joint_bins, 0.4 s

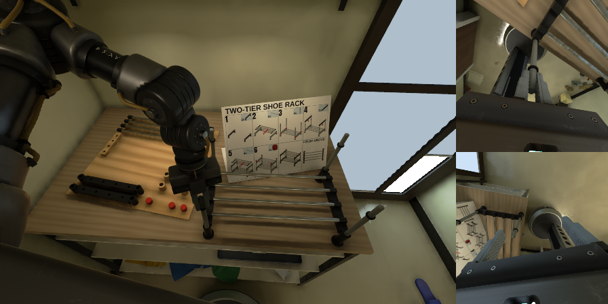R joints 151 59 -133 126 -84 29 -155, 383 -419 394, 0 0 -100, -84 -54 0, 110. L joints 105 26 -110 132 -59 13 44, 341 133 229, -25 -14 -96, 49 -87 0, 13. Torso joints 843. Head 13 49. Camera 126 17 706, 64 14 -76, 22 -98 0

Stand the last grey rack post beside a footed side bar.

128 128 128 128 128 128 128 255 128 128 128 128 128 128 129 69 128 128 128
